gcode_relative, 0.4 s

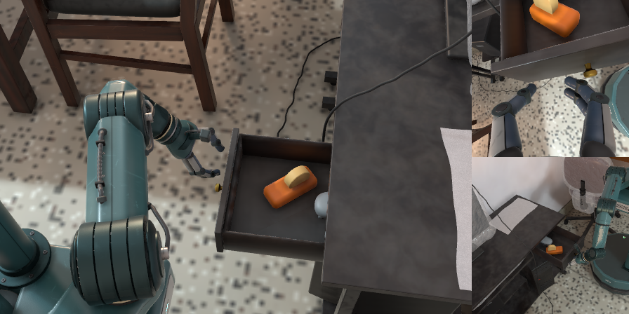R 148 520 50, 64 5 -76, -12 -98 -17, 40, tips 0 -27 122, 10 27 123, -10 27 123. Camera 314 -127 1138, -10 51 -85, 99 14 -3

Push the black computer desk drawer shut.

G91 G1 X1.3 Y-0.7 Z0.1 A0.0 B0.0 C0.0 S40.0
